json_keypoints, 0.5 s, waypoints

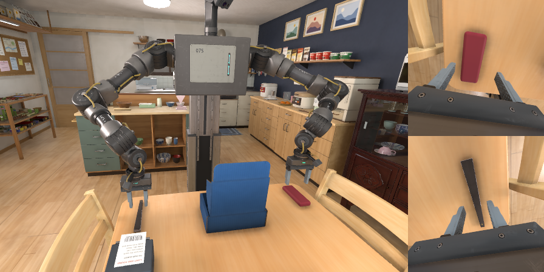R 410 -335 769, 0 1 -100, 6 -100 -1, 46. L 367 372 801, 0 0 -100, -1 -100 0, 84. Base. Camera 1139 -186 1290, -94 14 -31, 14 99 2
{"right": {"points": [409.7, -336.0, 889.1, 408.0, -302.2, 769.4, 411.9, -368.3, 768.9]}, "left": {"points": [366.9, 372.0, 920.7, 366.4, 319.8, 800.7, 367.3, 424.1, 800.7]}, "base": [0.0, 0.0, 0.000]}

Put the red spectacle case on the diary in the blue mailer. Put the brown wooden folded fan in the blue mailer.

{"right": {"points": [410.1, -336.1, 888.9, 408.3, -302.3, 769.1, 412.3, -368.4, 768.7]}, "left": {"points": [365.3, 379.5, 897.4, 365.1, 327.8, 777.2, 364.8, 432.0, 777.6]}, "base": [-0.1, 0.0, 0.000]}
